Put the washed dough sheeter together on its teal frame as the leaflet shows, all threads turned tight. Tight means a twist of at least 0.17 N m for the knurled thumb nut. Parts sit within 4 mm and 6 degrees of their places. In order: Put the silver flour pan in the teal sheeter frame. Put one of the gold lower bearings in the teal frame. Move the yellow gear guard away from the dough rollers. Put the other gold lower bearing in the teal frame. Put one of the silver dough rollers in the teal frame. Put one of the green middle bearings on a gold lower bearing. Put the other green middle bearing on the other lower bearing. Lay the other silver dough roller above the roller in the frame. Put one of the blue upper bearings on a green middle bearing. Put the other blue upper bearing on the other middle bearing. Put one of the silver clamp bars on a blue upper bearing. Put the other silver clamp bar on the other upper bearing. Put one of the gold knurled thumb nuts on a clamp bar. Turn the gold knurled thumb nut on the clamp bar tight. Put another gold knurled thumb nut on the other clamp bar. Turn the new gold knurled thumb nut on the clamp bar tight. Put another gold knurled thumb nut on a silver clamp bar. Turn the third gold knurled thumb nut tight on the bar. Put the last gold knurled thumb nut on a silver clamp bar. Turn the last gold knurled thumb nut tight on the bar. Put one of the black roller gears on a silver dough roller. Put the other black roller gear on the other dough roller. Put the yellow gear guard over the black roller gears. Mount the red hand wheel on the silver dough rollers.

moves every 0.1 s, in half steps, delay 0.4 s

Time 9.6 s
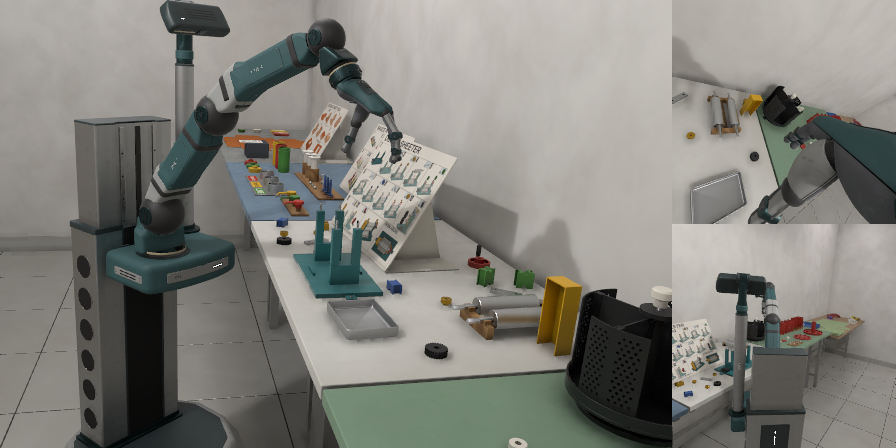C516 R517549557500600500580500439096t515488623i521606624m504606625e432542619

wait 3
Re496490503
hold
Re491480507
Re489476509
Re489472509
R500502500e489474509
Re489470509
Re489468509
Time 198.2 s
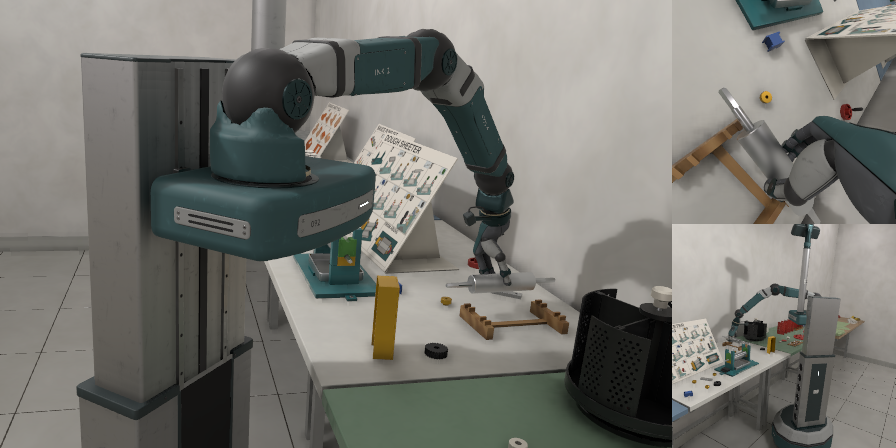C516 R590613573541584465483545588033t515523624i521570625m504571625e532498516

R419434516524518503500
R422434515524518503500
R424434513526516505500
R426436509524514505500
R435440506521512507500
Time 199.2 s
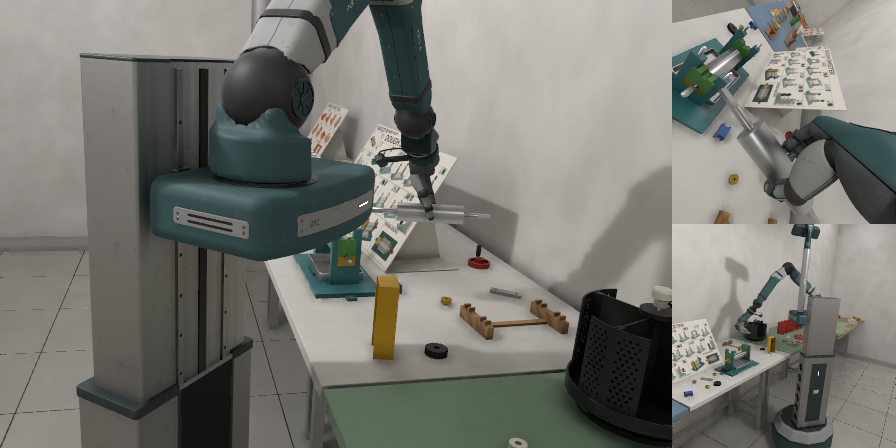C516 R551581582531595494512502599033t516523624i521570625m504571625e508460508

hold
hold
B497500498
B493500495
B488500490
B482500486
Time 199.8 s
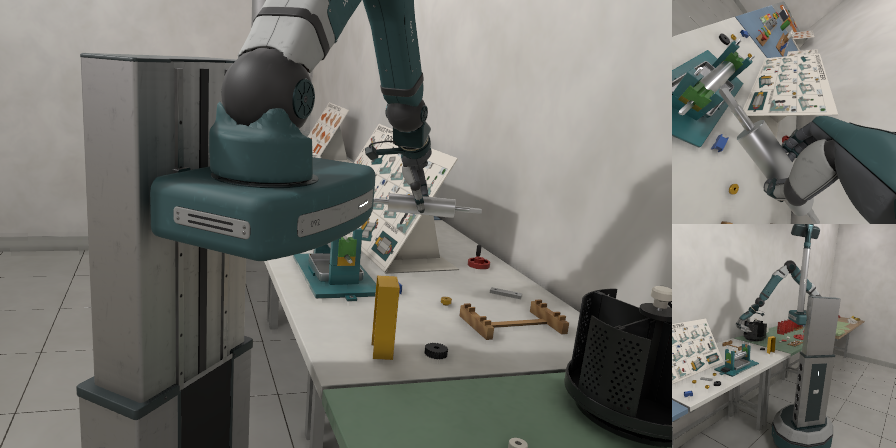C516 R548579582529596496513500599033t516523624i521570625m504571625e506458507

B477500482
B472501477
B468501473
R500496498t500527492m500491498 B463501472
B458501470
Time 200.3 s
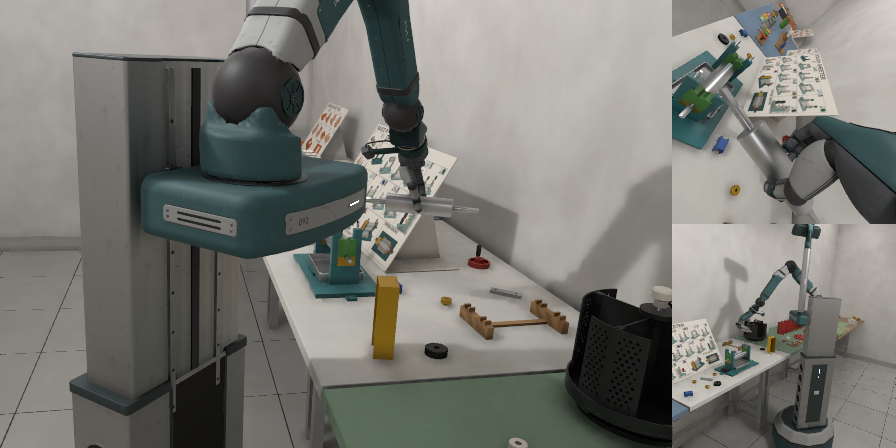C516 R546579583529596495516500599033t516523624i521570625m504571625e501458510

B454502466
B450502463
B447502461
B443503459
B440503456
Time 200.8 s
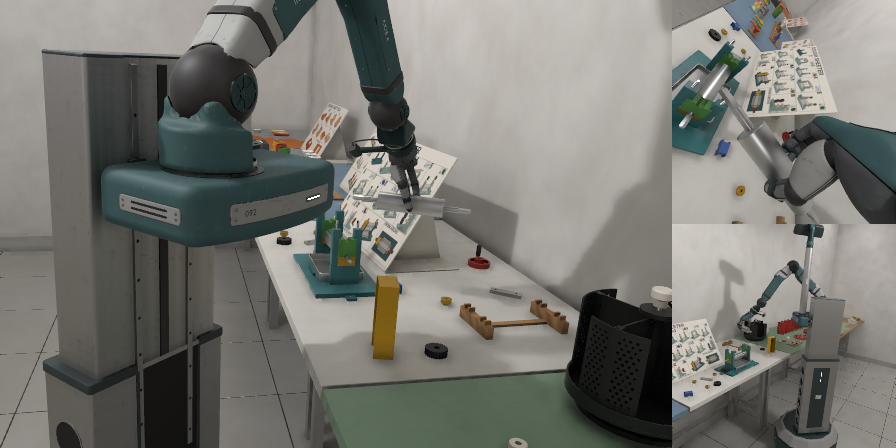C516 R541579584528596492526500597033t514523624i521570625m504572625e488458516

B437503456
B434503454
B432503452
B430504451
R500496498 B429504449
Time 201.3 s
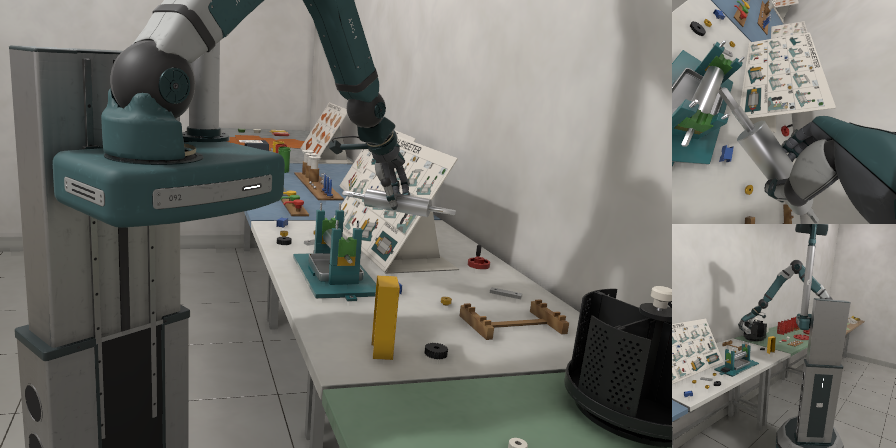C516 R534579586527596488541500591033t514523624i521570625m504572625e470458529

B428504450
B427504449
B426504448
B426504448
Rt503527492m501490497 B426504449
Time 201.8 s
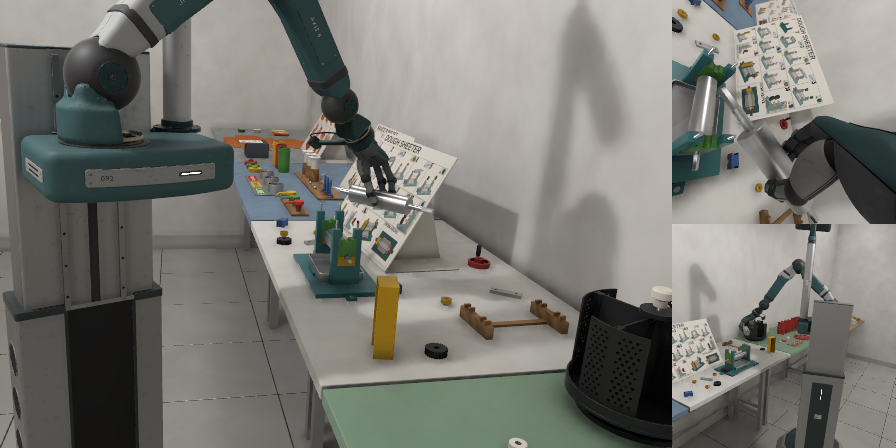C516 R525579592524596483558500582033t514523624i521570625m504572625e451458547

B427504449
B428504450
B430504451
B431503452
B433503453
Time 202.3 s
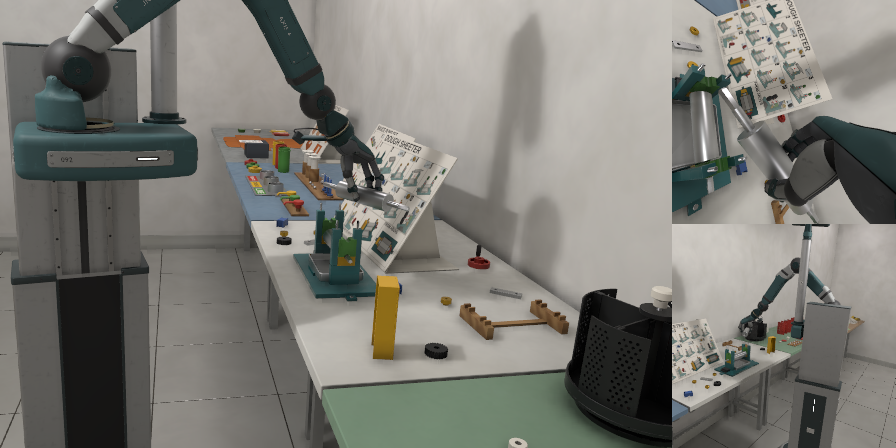C516 R516579599520596478573500568033t515523624i521570625m504571625e435458571

B435503453
B439503456
B442503459
B445503461
B448502464
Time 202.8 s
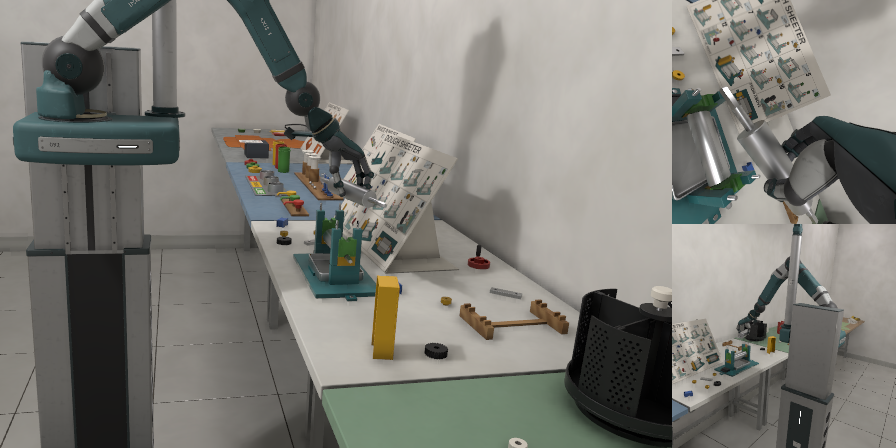C516 R510579608516596475585500553033t515523624i521570625m505571625e425458595

B452502468
B456502470
B461502473
B466501477
B470501482
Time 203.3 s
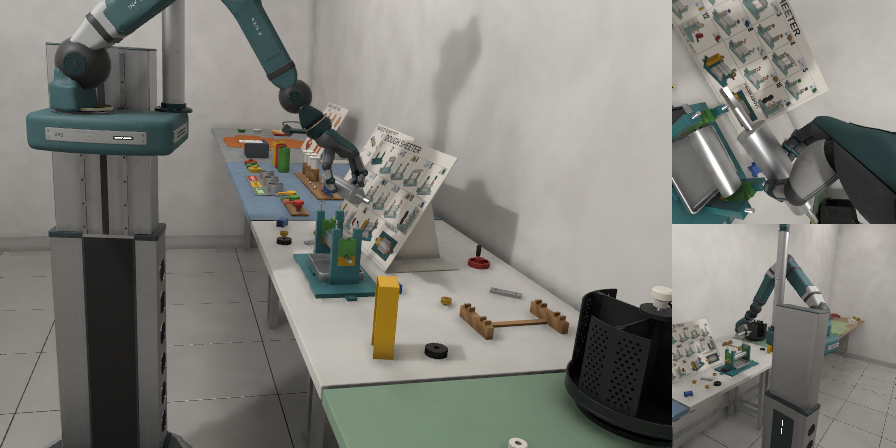C516 R506579616511596473592500539033t515523624i521570625m505571625e421458615

R500496502 B474501484
B479501488
B485501492
B490501495
B495501497
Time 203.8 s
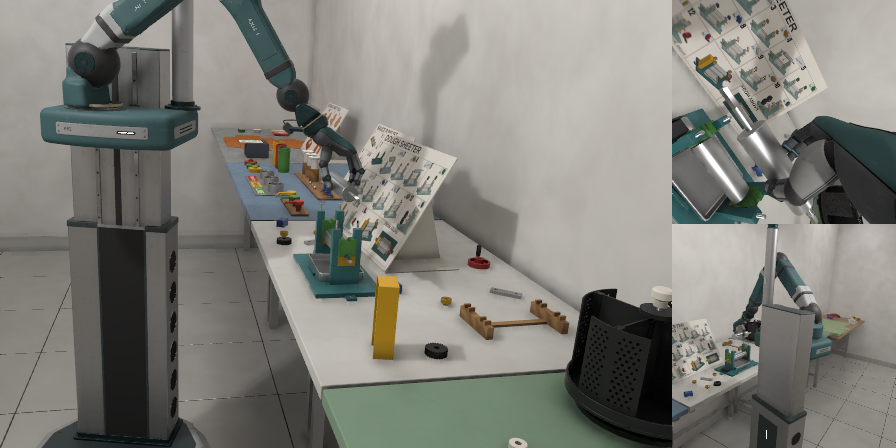C516 R505579620509596472596500530033t515523624i521570625m505571625e420458628

R498494500
hold
hold
hold
hold
